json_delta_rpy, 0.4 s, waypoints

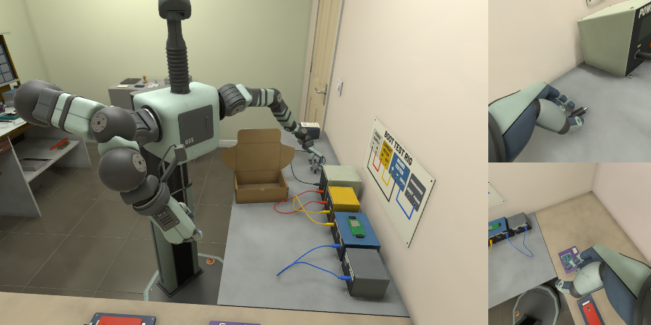R 483 -297 385, -37 65 -67, 81 -14 -57, 13, tips 12 22 104, 12 59 105, 5 36 62, -8 34 56. L 262 640 24, 23 -43 -87, -87 -49 2, 11, tips 13 -23 104, 13 -56 105, 6 -37 62, -8 -34 55. Base. Camera 866 -567 788, -59 64 -49, 73 68 1

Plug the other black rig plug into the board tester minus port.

{"right": {"position": {"x": -0.1, "y": 0.0, "z": 0.0}}, "left": {"position": {"x": 1.0, "y": 0.1, "z": -3.6}, "grip": 0.14, "thumb": {"thumb_x": 0.0, "thumb_y": 0.5, "thumb_z": -0.2}, "index": {"index_x": -0.5, "index_y": 0.3, "index_z": -0.4}, "middle": {"middle_x": 0.0, "middle_y": -0.6, "middle_z": -0.1}, "ring": {"ring_x": 0.4, "ring_y": 0.0, "ring_z": -0.2}}, "base": {"forward": 0.1, "left": 0.1, "turn_left": 0.0}}
